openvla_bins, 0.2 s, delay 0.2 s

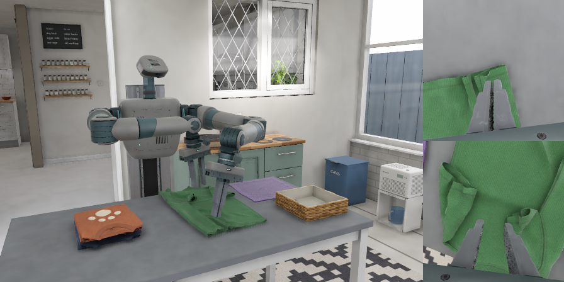R -53 181 1442, 12 96 24, -80 24 -55, 34. L 15 242 1136, -21 98 -5, -86 -21 -46, 3. Base. Camera 517, -1 -98 -19

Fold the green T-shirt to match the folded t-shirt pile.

128 128 128 128 128 128 69 124 139 129 140 131 117 13 128 128 128
